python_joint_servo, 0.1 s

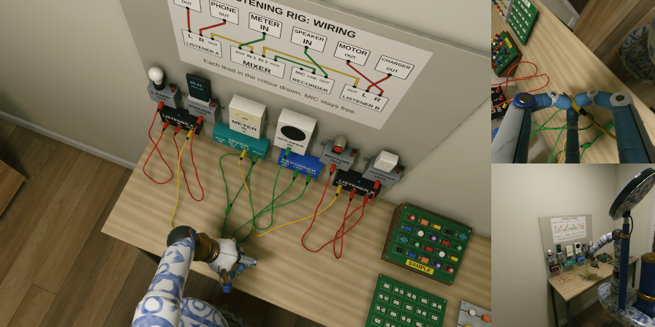R joints 28 -4 47 136 140 -57 123, 360 -41 139, 15 -56 -81, -15 80 -58, 8, tips 0 -11 130, 12 4 132, -12 5 132. Torso joints 461. Base. Camera 199 -93 1282, 35 13 -93, 38 -92 1
arm.servo_j([0.486, -0.070, 0.827, 2.377, 2.440, -0.994, 2.152])
arm.gripper.move(0.008)
arm.move_thumb(0.000, -0.011, 0.130)
arm.move_index(0.012, 0.004, 0.132)
arm.move_middle(-0.012, 0.005, 0.132)
torso.move(0.461)
base.move(0.000, 0.000, 0.000)

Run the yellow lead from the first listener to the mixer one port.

arm.servo_j([0.425, -0.227, 0.794, 2.291, 2.570, -1.049, 1.878])
arm.gripper.move(0.000)
arm.move_thumb(0.000, -0.008, 0.129)
arm.move_index(-0.001, 0.000, 0.122)
arm.move_middle(0.001, 0.001, 0.123)
